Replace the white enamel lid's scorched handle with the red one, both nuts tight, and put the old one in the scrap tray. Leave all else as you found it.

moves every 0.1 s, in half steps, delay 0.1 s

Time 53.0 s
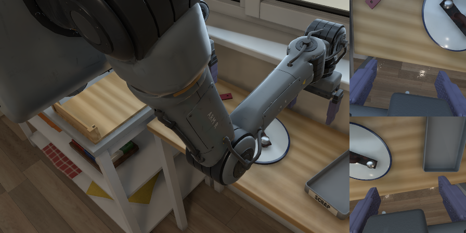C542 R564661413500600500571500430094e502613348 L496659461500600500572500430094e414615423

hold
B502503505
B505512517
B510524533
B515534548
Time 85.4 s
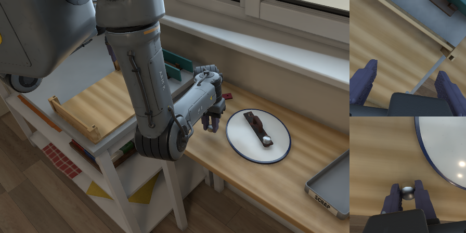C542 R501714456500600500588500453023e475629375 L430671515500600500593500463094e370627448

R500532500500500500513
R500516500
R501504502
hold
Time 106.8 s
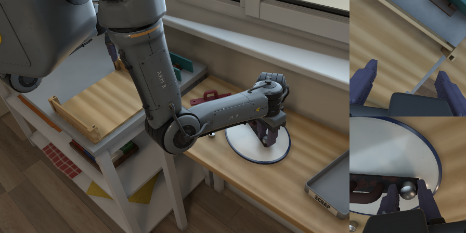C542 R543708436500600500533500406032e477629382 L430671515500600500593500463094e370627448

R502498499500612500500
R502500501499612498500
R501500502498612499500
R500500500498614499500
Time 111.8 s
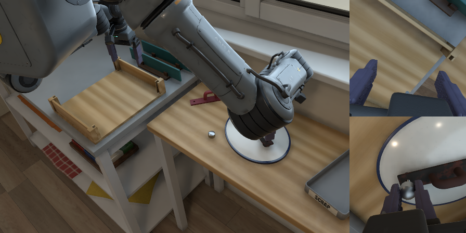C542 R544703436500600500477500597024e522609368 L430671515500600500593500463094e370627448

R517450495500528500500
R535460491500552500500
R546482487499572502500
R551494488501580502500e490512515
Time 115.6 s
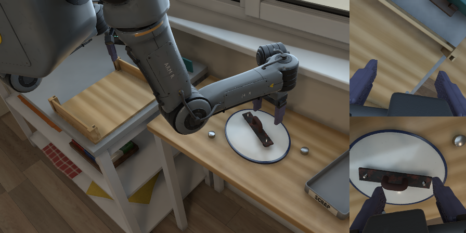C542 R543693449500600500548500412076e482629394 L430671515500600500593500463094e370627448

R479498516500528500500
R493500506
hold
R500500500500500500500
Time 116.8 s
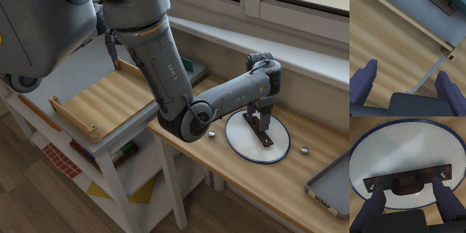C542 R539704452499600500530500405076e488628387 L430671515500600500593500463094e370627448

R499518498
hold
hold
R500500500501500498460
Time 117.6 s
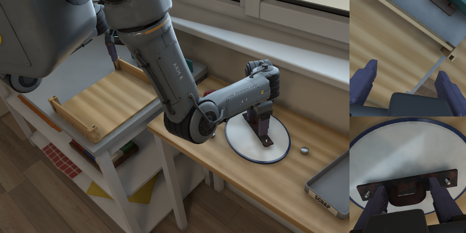C542 R539708451500600500530500405056e490628385 L430671515500600500593500463094e370627448

R499500498500500500490
R500500500500500500490
R500500500500500500490
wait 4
R499470502
R502440499500498500500
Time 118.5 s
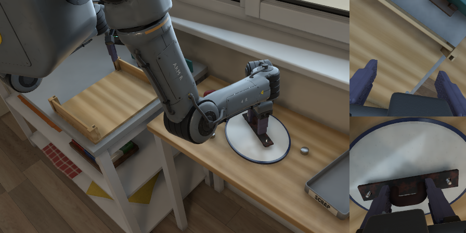C542 R539707451500600500530500405055e488628386 L430671515500600500593500463094e370627448

R517432485498486501500
R532438466498470501500
R552462446500450500500
R564486431498436501500
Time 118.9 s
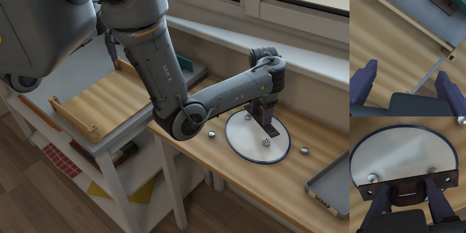C542 R544693447500600501546501411055e483629392 L430671515500600500593500463094e370627448

R573496424498430501500e543492497
R573498426500428500500e542492488
R571498427500430500500e544490480
R573498424500430500500e548486472
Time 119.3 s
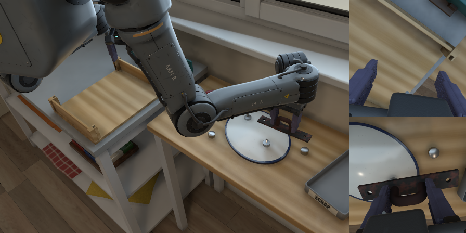C542 R559692430500600501585501448055e493627390 L430671515500600500593500463094e370627448

R571496427500430500500e553482467
R571496425499428498500e554480462
R571498425499428498500e556476456
R571498427499430498500e566464447
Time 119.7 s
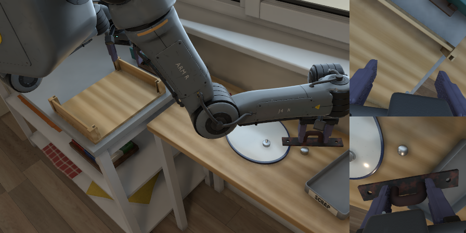C542 R575692413499600500600501500055e506622381 L430671515500600500593500463094e370627448

R570496429499432498500e571454441
R563496435500438500500e567450449
R548498449500452500500e551458465
R532498466500466500500
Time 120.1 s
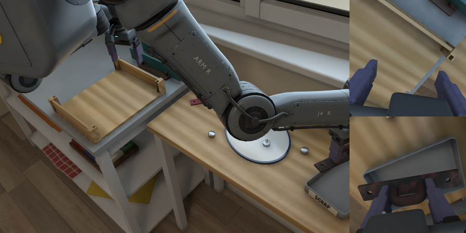C542 R590691398500600500588500547055e520612371 L430671515500600500593500463094e370627448

R514500484500482500500
hold
hold
hold
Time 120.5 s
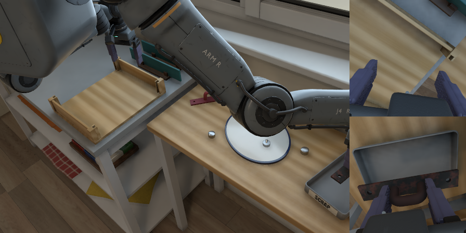C542 R593691395500600500582500557055e523610369 L430671515500600500593500463094e370627448

R504524499
R506550498
R504562499
R504564499
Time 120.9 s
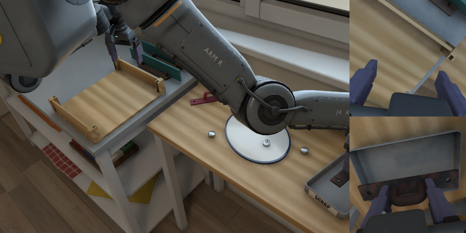C542 R594699395499600500582501557055e524609371 L430671515500600500593500463094e370627448

R502562499
R502554499
R500542500499502498500
R502528499499502498521
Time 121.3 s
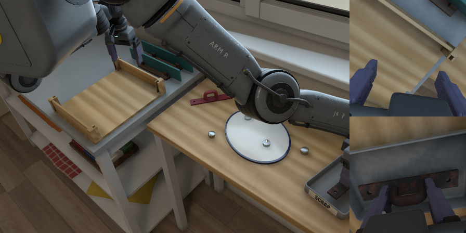C542 R594712395499600500582501557055e527607376 L430671515500600500593500463094e370627448

R500514500
hold
hold
hold
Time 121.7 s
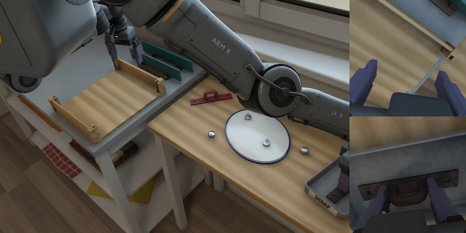C542 R594714395500600500582500557075e528607378 L430671515500600500593500463094e370627448

hold
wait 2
R500470500
R501438502
R499422498e475512463
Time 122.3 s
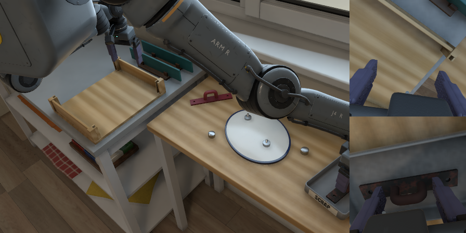C542 R594710395500600500583500556076e526608373 L430671515500600500593500463094e370627448

R493420506
R472436528501504502500
R453456554501508502500
R437480573500508500500
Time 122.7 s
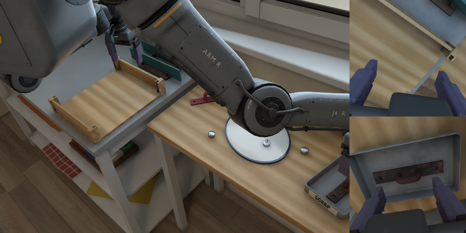C542 R590694399500600500584500555076e519613371 L431671515500600500593500463094e370627448

R433496581500510500500
R430500584501512502500e447538550
R431500583501510502500e434540564
R431502583501510502500e423540569
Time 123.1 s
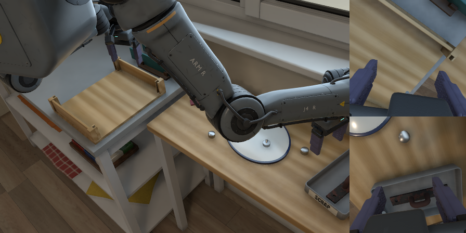C542 R575692417501600500588499548076e506622382 L431671515500600500593500463094e370627448

R430502584500510500500e421532561
R429500582500510500500e433522543
R431500581500512500500e450512530
R433500581500512500500e462508521
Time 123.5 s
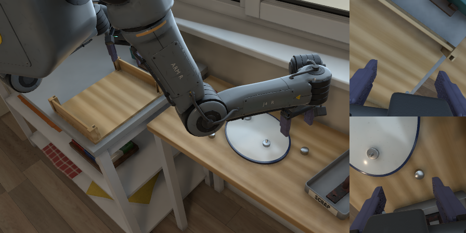C542 R560692435500600500591500541076e491627392 L430671515500600500593500463094e370627448

R433502581500510500500e468506519
R431502581500510500500e474504518
R431500581500510500500e479502516
R433500582500510500500
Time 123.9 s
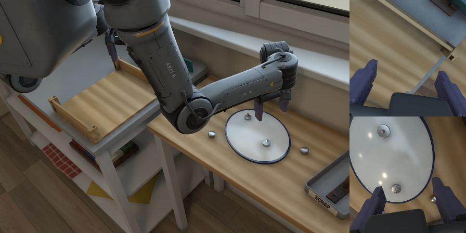C542 R544693454500600500595500533076e485628396 L430671515500600500593500463094e370627448

R433500582500510500500
R433500581501510502500
R433500581502512501500
R431500581502512499500
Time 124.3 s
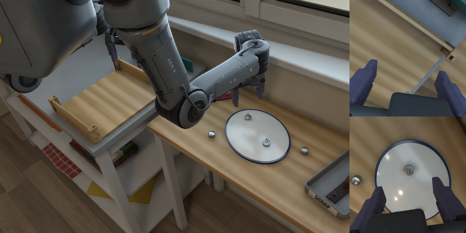C542 R529693472500600500597500525076e484628401 L430671515500600500593500463094e370627448

R431500581500510500500
R433500582500510500500
R435498580500510500500
R440498570500510500500
